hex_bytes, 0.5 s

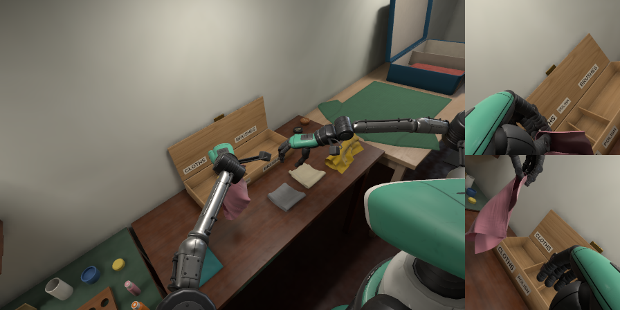R 123 631 657, -35 94 5, -89 -35 29, 40, tips 15 19 124, 21 74 125, 4 74 125, -12 75 122, -28 77 109. L -94 539 578, -9 93 35, 22 36 -91, 0, tips 16 -46 121, 21 -58 125, 4 -55 124, -12 -53 122, -28 -55 109. Base. Camera 1692, -10 65 75, 99 15 0

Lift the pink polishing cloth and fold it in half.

8B08D88B28E89829569648008008008008008008008008008008008008008008007E980189A7F690FA8DFFF800800800800800800800800800800800800800800800800800800
